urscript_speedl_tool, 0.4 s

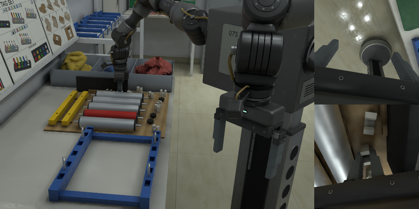R -167 654 1680, 0 100 0, 0 0 100, 15. L 178 358 591, 0 100 0, -68 0 73, 110. Base. Camera 691, 1 39 92, 100 -3 0

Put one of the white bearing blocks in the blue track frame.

speedl(in_tool([0.000, 0.000, 0.000, 0.00, 0.00, 0.00]), a=5) # right
rq_move(255) # right
speedl(in_tool([0.000, 0.000, 0.000, 0.00, 0.00, 0.00]), a=5) # left
rq_move(0) # left
set_base([0.000, 0.000, 0.000])
